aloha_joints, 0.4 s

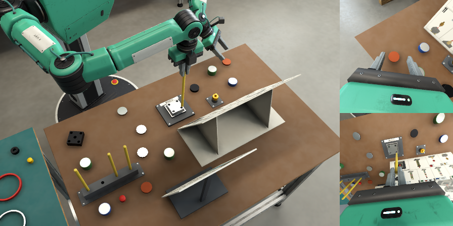R joints 96 9 -84 77 -86 98 -93, 627 37 267, 0 -1 -100, 33 94 -1, 9. L joints 93 67 -123 120 23 -63 -78, 582 397 64, 67 24 -70, 35 -94 1, 64. Torso joints 605. Camera 1061 -548 1080, -36 42 -83, 76 65 0
[1.621, 1.161, -2.147, 2.101, 0.405, -1.099, -1.359, 0.58, 1.670, 0.165, -1.469, 1.339, -1.506, 1.712, -1.622, 0.08, 0.605]

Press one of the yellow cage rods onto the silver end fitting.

[1.614, 1.160, -2.148, 2.096, 0.399, -1.094, -1.354, 0.58, 1.658, 0.163, -1.476, 1.343, -1.515, 1.698, -1.619, 0.00, 0.605]
